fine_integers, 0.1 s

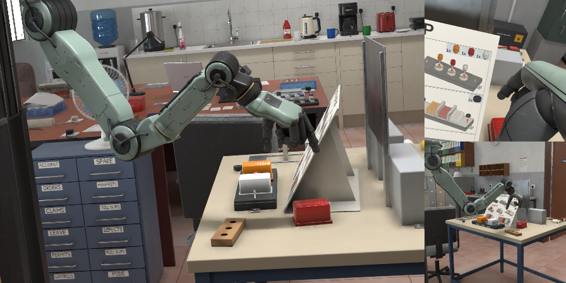R 702 -198 179, 13 34 -93, 93 -37 -1, 72, tips 19 -6 149, 19 118 150, 8 52 89, -13 49 80. Base. Camera 656 -1916 557, -8 98 -20, 99 7 -9
70152,-19753,17894,-23953,-16199,-4502,7227,1945,-615,14890,1917,11835,15010,792,5210,8933,-1340,4857,7980,0,0,0

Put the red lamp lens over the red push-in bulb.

71383,-21541,17272,-22626,-17893,-4139,7198,1951,-615,14892,1925,11761,15008,793,5227,8867,-1340,4879,7957,1,0,2
